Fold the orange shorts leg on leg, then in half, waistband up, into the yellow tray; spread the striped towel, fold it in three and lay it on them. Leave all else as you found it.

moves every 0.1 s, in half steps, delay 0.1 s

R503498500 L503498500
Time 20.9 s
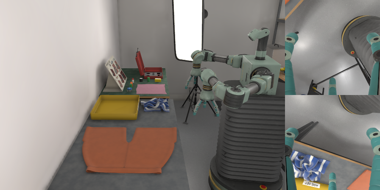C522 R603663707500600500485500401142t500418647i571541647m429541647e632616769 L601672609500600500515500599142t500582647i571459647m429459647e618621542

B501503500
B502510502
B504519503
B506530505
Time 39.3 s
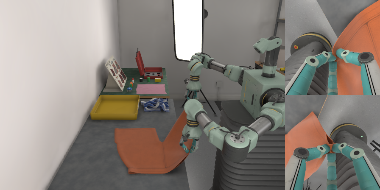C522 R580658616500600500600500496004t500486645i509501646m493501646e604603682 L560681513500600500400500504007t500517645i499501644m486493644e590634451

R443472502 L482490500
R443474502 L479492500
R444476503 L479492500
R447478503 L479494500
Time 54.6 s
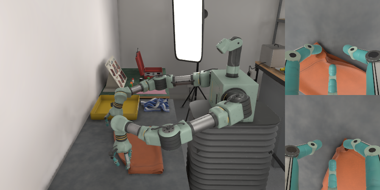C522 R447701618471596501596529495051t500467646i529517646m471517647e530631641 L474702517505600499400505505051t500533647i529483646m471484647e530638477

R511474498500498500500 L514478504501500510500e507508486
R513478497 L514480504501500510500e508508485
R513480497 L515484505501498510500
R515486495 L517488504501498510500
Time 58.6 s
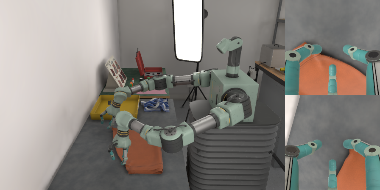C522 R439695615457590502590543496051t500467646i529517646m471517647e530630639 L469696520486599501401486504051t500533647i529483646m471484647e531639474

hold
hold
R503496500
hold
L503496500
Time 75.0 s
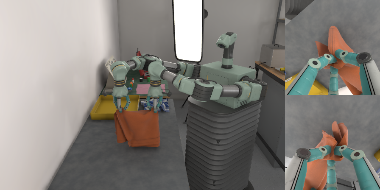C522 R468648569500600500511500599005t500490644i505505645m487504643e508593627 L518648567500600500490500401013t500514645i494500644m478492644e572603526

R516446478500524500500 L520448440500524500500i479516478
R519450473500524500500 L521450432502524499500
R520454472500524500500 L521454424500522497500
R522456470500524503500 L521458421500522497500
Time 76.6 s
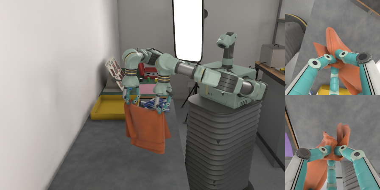C522 R483629551493599493561510579004t500490644i505505645m487504643e514583620 L522630523493599492439489422013t500514645i494499644m477493644e591586505

R528490484491522508500 L503490452491522508500
R527490485491522508500 L503492452491520508500
R527492485491520508500 L503492455491520508500
R525492486492518507500 L503492458492518507500
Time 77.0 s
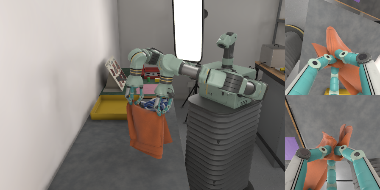C522 R487628548487599489570517569004t500490644i505505645m487504643e513583622 L522629514487599489430483431014t500514645i494499644m477493644e595585501

R524494488492518507500 L503494461492516507500
R522494489494516505500 L503496463494516505500
R522494489494516505500e498510491 L502496466494514505500
R521496490494514505500 L502496469494514505500e507514486
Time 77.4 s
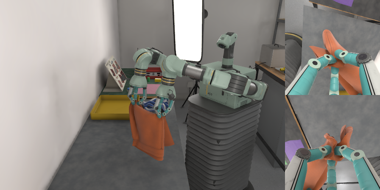C522 R490628545482597487576522561004t500490644i505505645m487504643e513582622 L522628507482597486424478439014t500514645i494499643m477493644e599585497

R518496493495512504500 L502496475495510504500
L504498486497506503500
hold
hold
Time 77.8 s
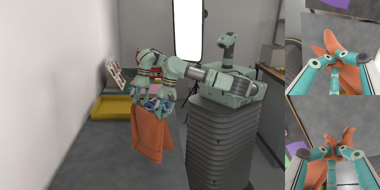C522 R493628544479597485579525556004t500490644i505505645m487504643e513583622 L522628503479597485421475444014t500513645i494499643m477493644e600587495

hold
hold
hold
hold
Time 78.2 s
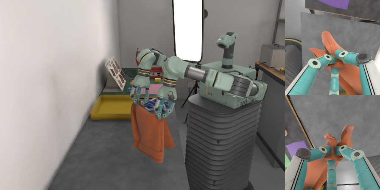C522 R493628544479597485579525556004t500490644i505505645m487504643e513583622 L522628503479597485421474444014t500513645i494499643m476493644e601587495

hold
hold
hold
hold
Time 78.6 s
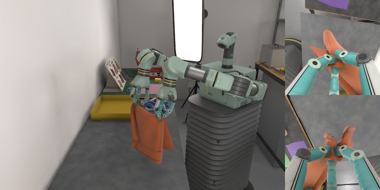C522 R493628544479597485579525556004t500490644i505505645m487504643e513583622 L522628503479597485421474444014t500513645i494499643m476493644e601587495

hold
hold
hold
hold
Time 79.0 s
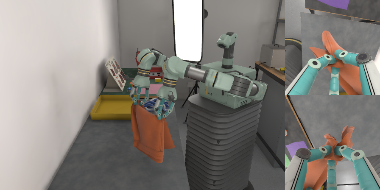C522 R493628544479597485579525556004t500490644i505505645m487504643e513583622 L522628503479597485421474444014t500513645i494499643m476493644e601587495

hold
hold
hold
hold
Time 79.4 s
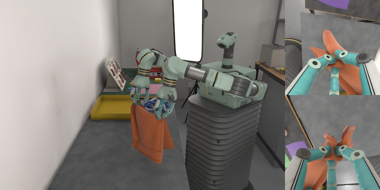C522 R493628544479597485579525556004t500490644i505505645m487504643e513583622 L522628503479597485421474444014t500513645i494499643m476493644e601587495

B498497497
B493489486
B485477470
R497494518498500501500 B477465454
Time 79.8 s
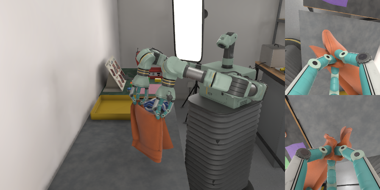C522 R491628549479597487580525554004t500490644i505505645m487504643e513583625 L519629508479597486420475446014t500513645i494499643m476494644e599587497

R497494524 B471456442
B467451435
B466450433
B468454437
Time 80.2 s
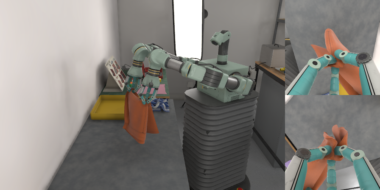C522 R482628599477597489588526539004t500490644i505505645m487504643e517583665 L503628553477597489412474461014t500513644i493499643m476494644e581587524

B473461446
Ri475483479 B480470460
B488482476
B496491488
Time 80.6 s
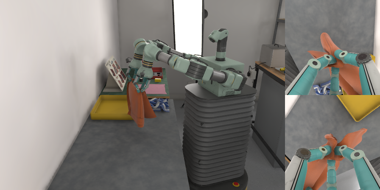C522 R483627638475597492593526526004t500490644i505505645m488504643e527583701 L497627591475597492407474474014t500513644i493499643m476494644e569587553

B499487487
B500474475
B498460460
B497448449
